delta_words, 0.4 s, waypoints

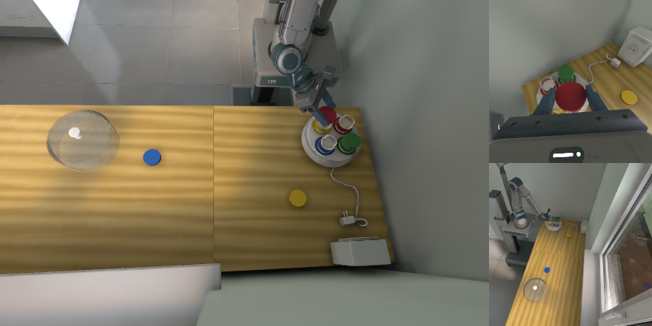R 306 627 397, 71 61 -34, -42 -1 -91, 58. Camera 827, 7 94 34, 100 -8 0

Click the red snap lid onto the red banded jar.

R right 91 down 42 away 31 ccw 16 close 10
